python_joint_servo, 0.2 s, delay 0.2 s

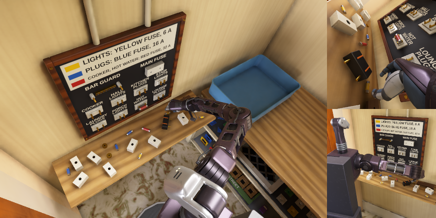R joints 10 83 -44 80 -18 23 66, 443 -465 862, 37 -11 -92, 74 64 23, 23, tips 13 15 104, 13 64 105, 5 36 62, -9 34 56, -18 33 50. Torso joints 699. Base. Camera 95 136 1906, 31 -46 -83, -76 -65 8
arm.servo_j([0.179, 1.444, -0.762, 1.401, -0.311, 0.393, 1.155])
arm.gripper.move(0.023)
arm.move_thumb(0.013, 0.015, 0.104)
arm.move_index(0.013, 0.064, 0.105)
arm.move_middle(0.005, 0.036, 0.062)
arm.move_ring(-0.009, 0.034, 0.056)
arm.move_little(-0.018, 0.033, 0.050)
torso.move(0.699)
base.move(0.000, 0.000, 0.000)

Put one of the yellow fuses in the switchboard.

arm.servo_j([0.520, 1.337, -0.956, 1.249, -0.895, 0.650, 1.446])
arm.gripper.move(0.026)
arm.move_thumb(0.012, 0.013, 0.104)
arm.move_index(0.013, 0.066, 0.105)
arm.move_middle(0.005, 0.037, 0.062)
arm.move_little(-0.018, 0.033, 0.051)
